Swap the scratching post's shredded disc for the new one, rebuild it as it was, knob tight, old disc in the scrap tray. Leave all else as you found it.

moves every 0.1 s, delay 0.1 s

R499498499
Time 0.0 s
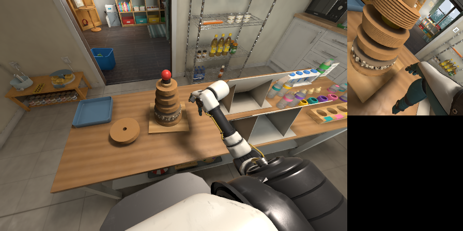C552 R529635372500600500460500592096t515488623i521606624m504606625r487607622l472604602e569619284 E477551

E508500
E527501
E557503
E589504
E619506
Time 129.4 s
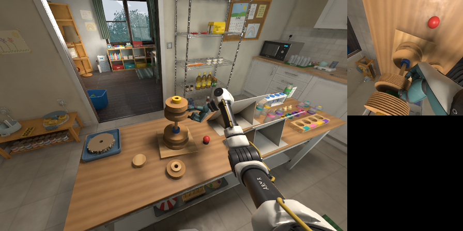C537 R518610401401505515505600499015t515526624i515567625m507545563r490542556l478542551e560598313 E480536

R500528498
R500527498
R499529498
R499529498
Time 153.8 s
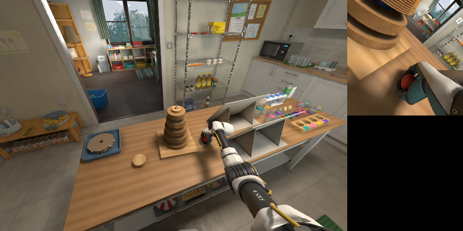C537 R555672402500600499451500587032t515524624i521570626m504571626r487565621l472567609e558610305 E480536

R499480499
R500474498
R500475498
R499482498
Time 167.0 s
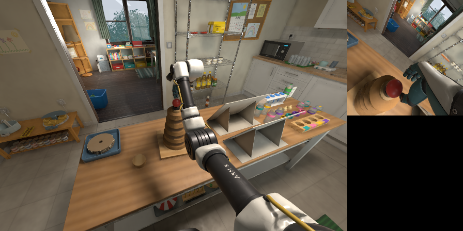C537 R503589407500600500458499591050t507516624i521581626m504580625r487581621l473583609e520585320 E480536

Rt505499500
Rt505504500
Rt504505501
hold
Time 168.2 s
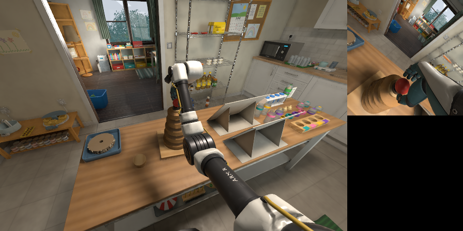C537 R502590403500600500453500588052t515514624i521581626m504580625r487581621l473583609e520588319 E480536

R500513498500453500500
R500513498500452501500
R499512497500454501500
R499510497501459501500t500505500i500495500m500496500r500495500l500495500
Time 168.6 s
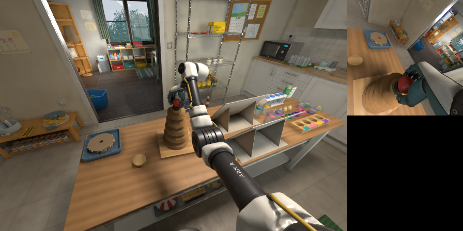C537 R502595403500600499412500547052t515514624i521581626m504580625r487581621l473583609e527583323 E480536

R499506497501473501500
Ri500495500m500496500r500495500l500495500
R500499498500497500500t500504500i500495500m500496500r500495500l500495500
Ri500494500m500496500r500495500l500495500
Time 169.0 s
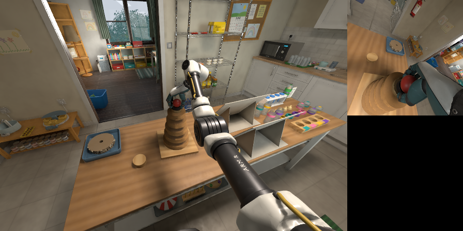C537 R502598402499600500402499518043t515518624i521575626m504576625r487575621l473577609e528573326 E480536

Rt500504500i500494500m500496500r500495500l500495500
Rt500499500i500494500m500496500r500495500l500495500
Rt500498500i500499500m500496501r500495500l500495500
Rm500496501r500495500l500495500
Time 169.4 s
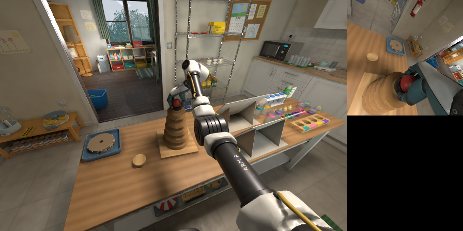C537 R502598402499600500402499518037t515519624i521570626m504571625r487569621l473570609e528573326 E480536

Rm500495500r500495500l500495500
Rt501509499i500494499m500498499l500497500
Rt502528493i500484496m500494497
Rt504542484i499477492m500489495
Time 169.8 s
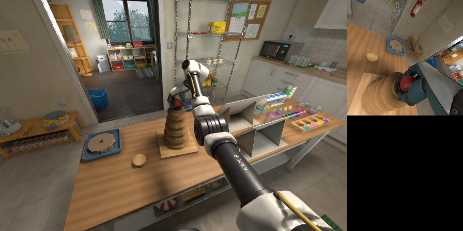C537 R502598402499600500402499518034t515520624i521569626m504569626r487563621l472565609e528573326 E480536

Rt503534489i499480494m500490496
R499498498500502500500i499479493m500488496r500499500l500498500
R498498499500514500500t503537486i499476492m501486495
R498498499500529499500t503533489i499479493m501488496r500499500l500499500
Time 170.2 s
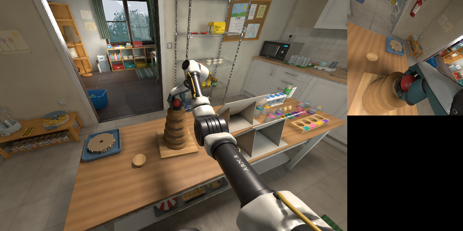C537 R502598402499600499402499519032t515522624i521568626m504569625r487563621l472564609e528573326 E480536

R498498499501541499500t504537486i499477492m501487496
R498498499500548500500t505542483i499474491m500485495
R499498500500553500500t505538485i499477492m500487495
R499498500500554500500t506541483i499475491m501485495
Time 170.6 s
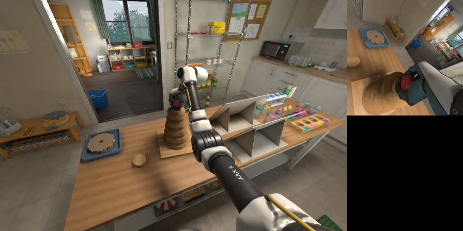C537 R501598403499600499425500566031t513522624i520568626m504569626r487562621l472564609e527587321 E480536

R499498500500554499500t508545479i500472489m501484494
R500498500500554499500
R500498499500545499500m500483493
R500498499500527499500t512545479i494476490m500482493
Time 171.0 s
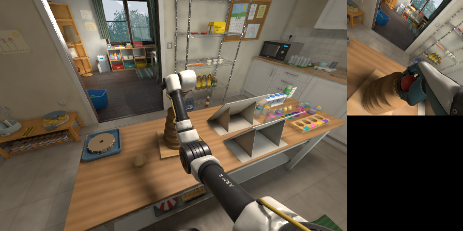C537 R501598403499600500485500599029t510523624i527564625m505570626r487562621l472564609e517594315 E480536

R500498498500511499500
Rt515544480m500480493
hold
R502498498499502500500t516545479i498474490
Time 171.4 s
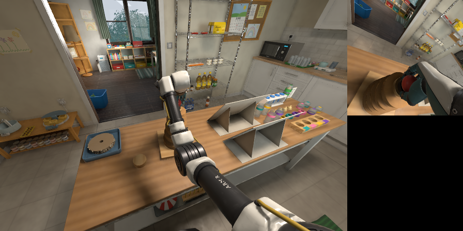C537 R501598403499600501500499600030t509524624i522566625m504571626r487562621l472564609e513594314 E480536

R501498499499516500500
R501498499499533500500
R500498499499546499500
R500498499499549499500t514545479i495473489m500481493
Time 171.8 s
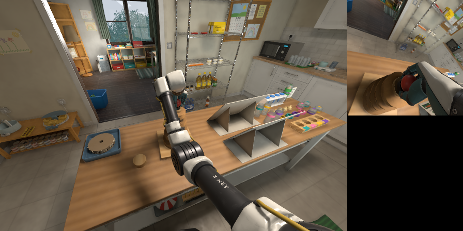C537 R501598403499600500526500597030t512524624i525566626m505571626r487562621l472564609e510593313 E480536

R500498498499550499500
R500498498500549500500
R501498497500534500500
R500498496500517500500t516545478
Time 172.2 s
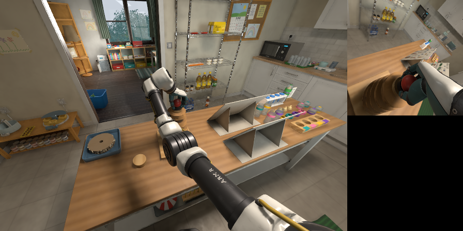C537 R502598404500600500577500564030t511524624i524566626m505571626r487562621l472564609e503582315 E480536

R500498496
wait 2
Rt510527492i496484495m500489497
Rt501503500i500498500m500499500
Rt500498500i500502500m500502500r500502500l500502500
Rt500496500i501503500m500504500r500505500l500505500
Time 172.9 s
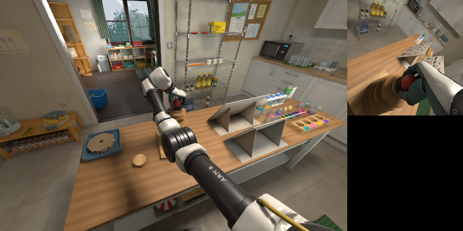C537 R502598403500600501581499558032t512523624i524568626m504571626r487562621l472564609e502579316 E480536

Rt501491499i499508499m500508499r500511500l500512500
Rt502488500i498513499m500513499r500517500l500514500
Rt502493500i497513499m500507499r500513500l501512500
Ri497506500m500500499r500508500l500508500
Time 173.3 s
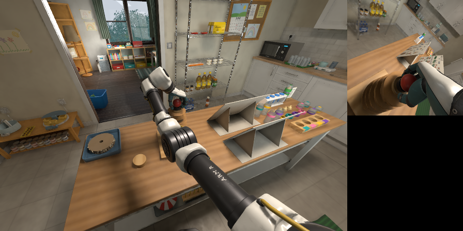C537 R502598403500600500582500557049t513515624i524576625m505580626r487573622l472575609e502578316 E480536

Rt501501501i498499500
R499498499
R499498499500492500500
R499498498500476500500t500501500
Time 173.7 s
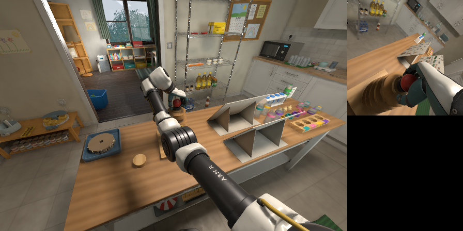C537 R502598403500600500582500557054t515512625i521581625m505581625r487581622l472583609e502578316 E480536

R499499498500460500500
R500498497500451500500
R500498497500449500500
R499498497500448500500
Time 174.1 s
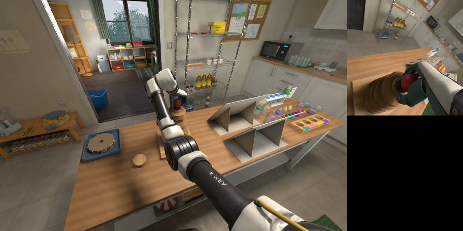C537 R502598403500600500551501586053t515513625i521581625m505581625r487581622l472583609e505588314 E480536

R499498498501448500500
R499498498501448500500
R500498498500448500500
R500498497500449500500
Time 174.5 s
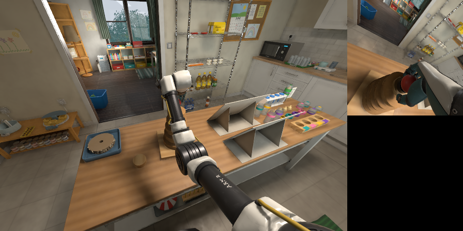C537 R501598403500600500486500599053t515513625i521581625m505581625r487581622l472583609e515594315 E480536

R500498497500449500500
R500498497500449501500
R500498498500450501500
R500498498500455501500
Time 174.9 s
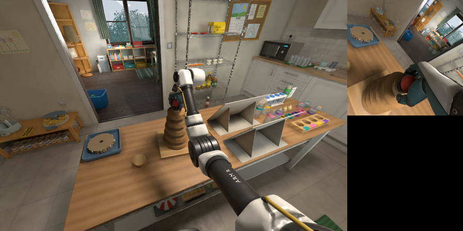C537 R501598403500600500428500569053t515513625i521581625m505581625r487581622l472583609e525590320 E480536

R500498498500460500500
R500498498500470500500t500505500i500495500m499496501r500495500l500496500
R500497498500483500500
Rt500505500i500495500m500495500r500495500l500496500
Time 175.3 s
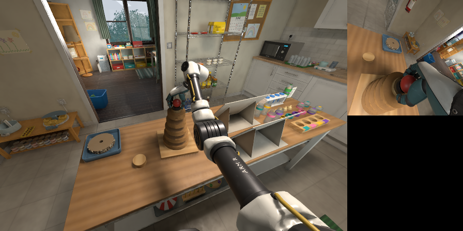C537 R502598402500600500403500522051t515514625i521580625m504580625r487580622l472582609e528575325 E480536

Rt500504500i500495500m500494500r500495500l500496500
Rt500504500i500495500m500494500r500495500l500496500
Rt500504500i500495500m500495500r500495500l500496500
Rt500500499i500495500m500494500r500495500l500496500
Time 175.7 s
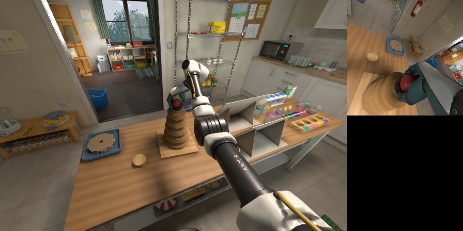C537 R502598402500600500402500517038t515519625i521573625m504573626r487573622l472576609e528573326 E480536

Rt500499500i500501500m500497500r500495500l500495500
Rt501519496i500492498m500496498r500496500l500494500
Rt504538488i499483495m500492497
Rt506549478i499475492m501488495
